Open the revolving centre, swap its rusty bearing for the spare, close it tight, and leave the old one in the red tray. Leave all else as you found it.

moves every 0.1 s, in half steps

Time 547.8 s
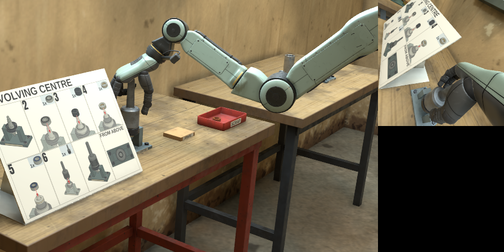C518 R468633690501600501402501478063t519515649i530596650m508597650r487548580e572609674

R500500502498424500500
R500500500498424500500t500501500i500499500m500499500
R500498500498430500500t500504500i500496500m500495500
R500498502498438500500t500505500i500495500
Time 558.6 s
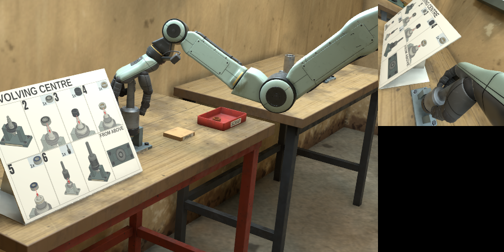C518 R468633690500600500400500492048t519522649i531589650m508589649r487550571e572609675

R502498500502574500500
R502498500500574500500
R502498500500574500500r500501498
R502500500502576500500
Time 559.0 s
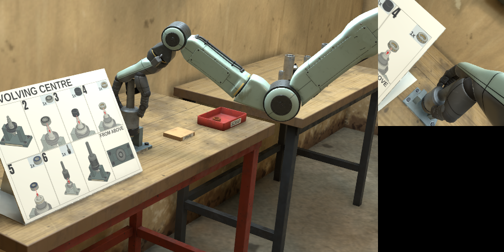C518 R468633690500600499412500547048t520522649i531589650m508589650r486551568e573612666

R501498498502576500500
R501498498501578498500t501514498i499492499m500493499
R501498498501580498500t500502500i500499500m500499500r500500501
R501500498501580498500t500499500i500501500m500501500
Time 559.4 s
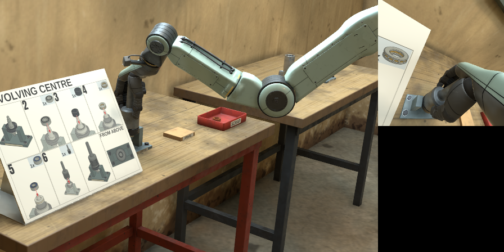C518 R468633690499600499454500589050t520521649i531590650m508590650r486551568e567608659

R501500498501564498500
R502498500501542498500t500499500
R502500500501512498500i500501500m500501500
R500500500501482498500t500496500i500504500m500504500
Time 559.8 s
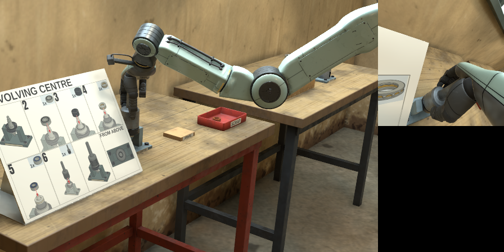C518 R468633690500600500477500597053t519519649i531591650m508592650r486551568e561601657

R500500500500452498500t500494500i499507500m500507500r500498505
R500500500500432500500t500496500i499505500m500505500r500499506
R502502500500422500500i500502500m500502500r500499506
R502502500500420500500r500499506
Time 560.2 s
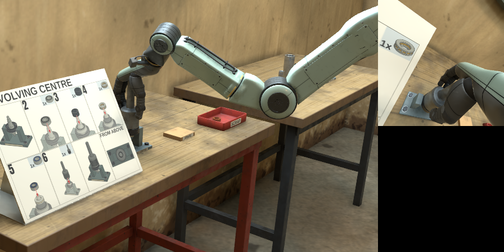C518 R468633690501600501430500572063t519515649i531597650m508597650r487550575e569609660

R500500500498422500500r500498505
R500500500498422500500r500499504
R500500500498422500500
R502500501498424500500
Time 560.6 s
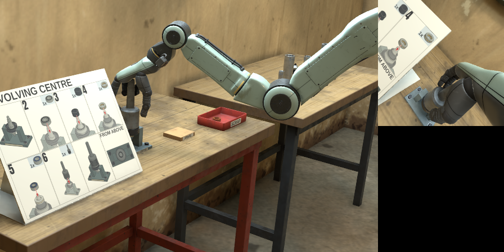C518 R468633690501600501402501521063t519515649i531597650m508597650r487548579e573612668

R500500502498426500500
R500500500498426500500
R500500500498424500500
R500500502498422500500
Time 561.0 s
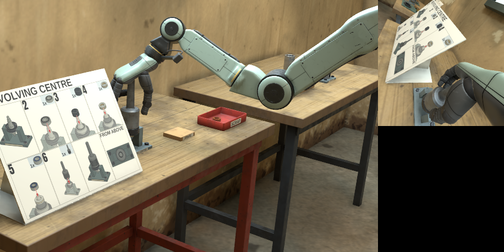C518 R468633690500600502406501465063t519515649i531597650m508597650r487549579e571607676

R500500502498422500500t500501500i500499500m500499500
R500498500496430501500t500504500i500496500m500496500
R500498502498440499500t500505500i500495500m500495500
R500498500498444499500t500505500i500495500m500495500
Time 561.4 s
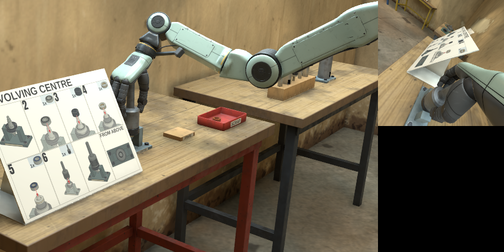C518 R468633690500600501436501423055t519519649i531593650m508593650r487549579e562595684

R500498500498448500500t500504500i500495500m500495500
R500498500500456500500t500499500i500495500m500495500
R500498500500466500500i500495500m500495500
R502500500500480500500t500504499i500498499m500499499
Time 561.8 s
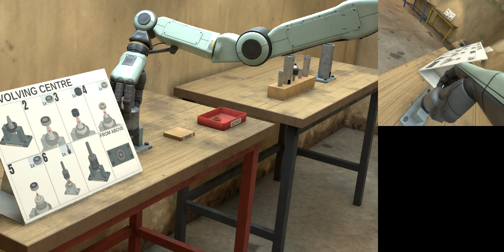C518 R467633690499600500462500407052t520518649i531589650m508589650r487549579e555580687

Rt501515498i499495499m500496498r500500498
Rt501524496i499491498m500492497r500500496
Rt502524495i499489498m500490497
R500498500500502500500t502524495i499487498m500488497r500500496
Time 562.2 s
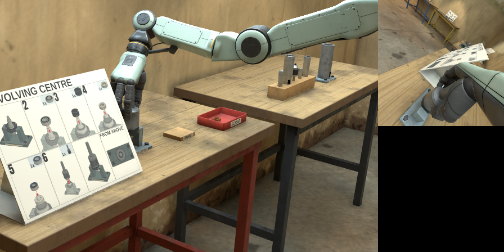C518 R468633690499600500463500407048t519522649i531589650m508589649r487549576e554579687

R500498500500512500500r500500497
R500498500500526500500r500500497
R500498500500538500500r500501497
R502498500500546500500
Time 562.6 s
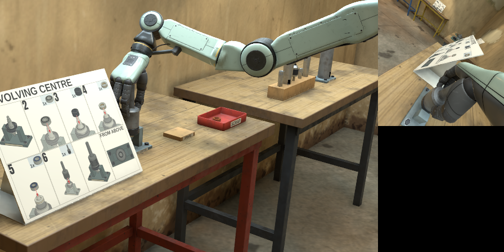C518 R468633690500600500443500418048t519522649i531589650m509589650r487549572e558587686

R502498500500550500500r500501497
R500498500500552500500
R500498500500560500500r500501497
R500498500500572500500
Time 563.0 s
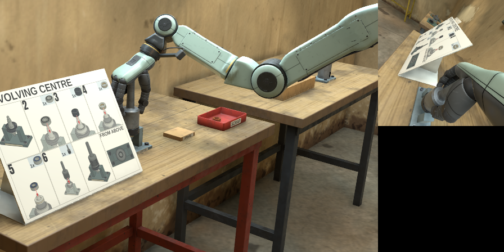C518 R468633690500600500417500444048t519522648i532589650m509589650r486550569e566601681

R501500498502576500500
R501500498502576500500
R502498500500576500500
R502498500500574500500
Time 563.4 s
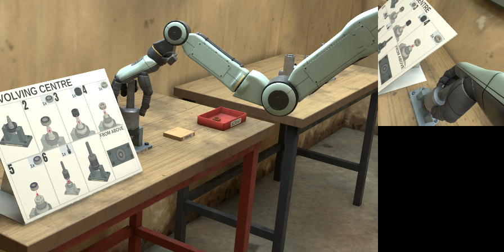C518 R468633690500600499400500506048t519522648i532589650m509589650r486551568e573611672

R500500500502574500500
R501500498501574498500
R501500498501576498500
R500500498501576498500t504523496m499488497r500501499
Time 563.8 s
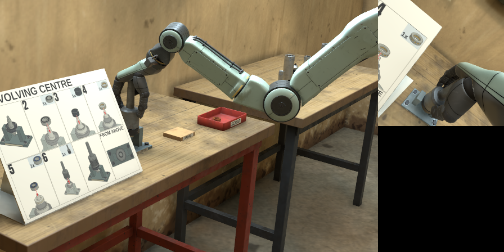C518 R468633690500600499420500560048t519522648i532589650m509589650r486551568e573612664

R501500498501578498500t502514498i499492499m499493498r500501500
R501500498501580498500t500503500i500499500m500499500r500500501
R500500498501578498500t499500500i500501500m501501500r500499501
R501500498501562498500t499500500r500499500
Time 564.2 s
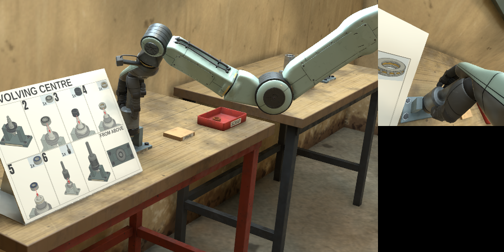C518 R468633690499600499460500592051t519521649i532590650m508590650r486551568e565605658

R502500500501542498500t500500499i500501500m500501500
R500500500501512498500t500499500i500501500
R500498500500484498500t501496500i500504500m500504500
R502500500500454498500t501494500i499506500m500506500r500499505
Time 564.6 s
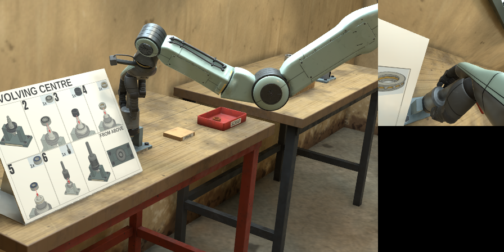C518 R468633690500600500467500594056t519518649i532593650m509594650r486550568e562602657

R502500500500432498500t501496500r500499506
R502502500500422500500m499502500r500500508
R500500500500420500500r500499507
R500500500500422500500t500501500
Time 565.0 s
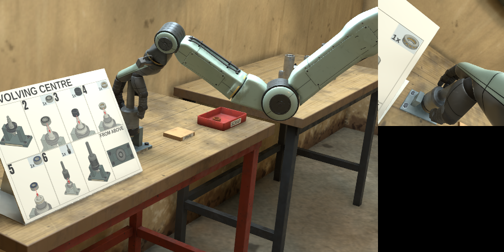C518 R468633690501600501425500566063t520515649i531597650m508597650r487549576e571610662

R500502500498422500500r500499503
R500502500498424500500
R500500502499424502500r500500501
R500500502498424500500
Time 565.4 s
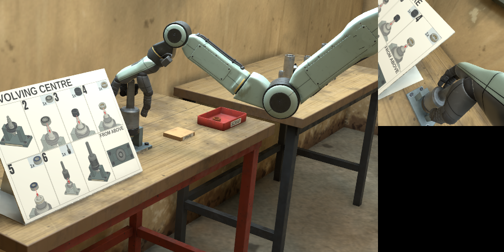C518 R468633690500600501401500514062t520516649i531597650m508597650r487548579e574612670

R500500502498426500500
R500500500498424500500
R500500500498424500500
R500498502498424500500t500501500i500499500m500499500
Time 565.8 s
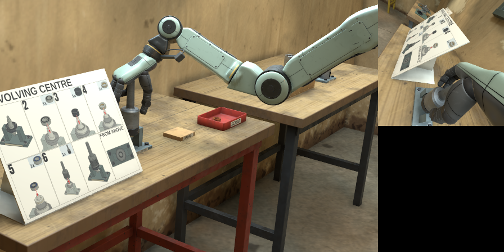C518 R468633690500600502409500458062t520516649i531597650m508597650r487548580e569605678

R500498500498428499500t500504500i500496500m500496500
R500498500498438499500t500505500i500495500m500495500
R500500500498446499500t500505500i500495500m500495500
R502500500498448500500t500504500i500494500m500495500
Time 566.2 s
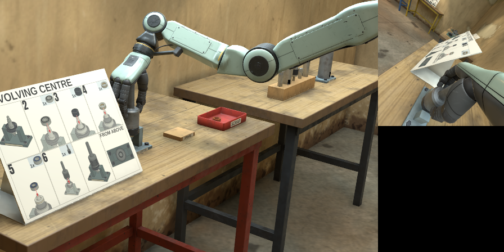C518 R468634690500600501444500417053t520519649i531592650m508592650r487548580e560591685

R500498500500456500500t500499500i500494500m500495500
R500498500500468500500i500494500m500495500
R500498500500492500500t499504499i500497499m500498499
R500500502500518500500t500515498i499494498m500496498r500500497
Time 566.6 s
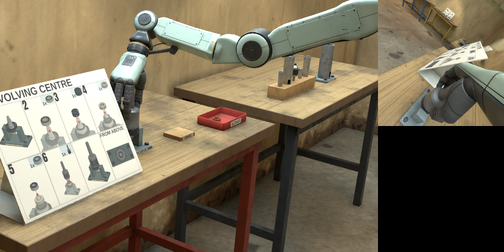C518 R467633690500600500457500410051t520519648i531588650m508589650r487548580e555581687

R502498501500538500500t501524496i499491498m500492497r500500496
R502498501500548500500t502524496i498489498m500490497
R500498500500550500500t503524496i498487498m500488497r500500497
R500498500500552500500t503523496r500500497
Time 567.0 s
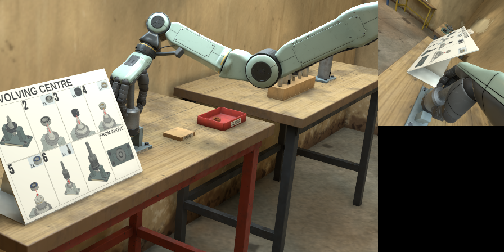C518 R468633690500600500432500427048t519522648i531589650m508589650r487548575e562595684

R500498500500562500500r500500497
R500500500500570500500r500501497
R502500500500574500500r500501497
R502500500500576500500
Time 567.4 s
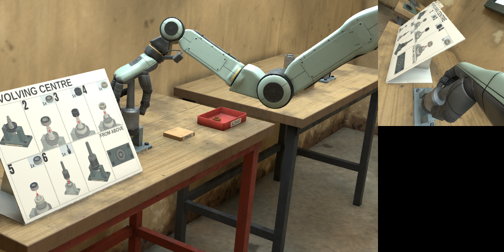C518 R468633690500600500403500477048t519522649i531589650m508589650r487549571e570607677

R501500498502576500500r500501497
R502500500502574500500
R502500500502574500500
R502500500502570500500t503523495i499486497r500502498
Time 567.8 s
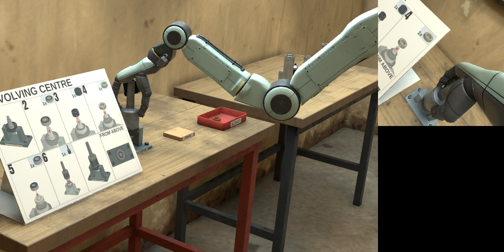C518 R468633690500600500406500533048t520522649i531589650m508589650r487550568e574612668

R501500498502564500500
R501500498502558500500
R501500498500554498500
R501498498500548498500
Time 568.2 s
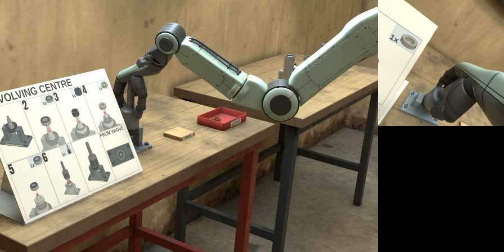C518 R468633690500600499429500570048t520522649i532589650m508589650r487552567e571611662

R501498498501544498500
R501498498501538498500
R502498500501534498500
R502498500501524498500
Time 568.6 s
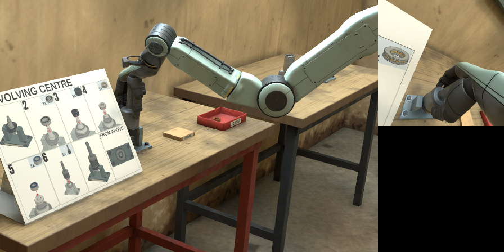C518 R467634690500600500451500587048t518522648i532588650m508589650r487552567e567607659

Rt505523495
R502498500500502500500
hold
Rt507523495i497487497
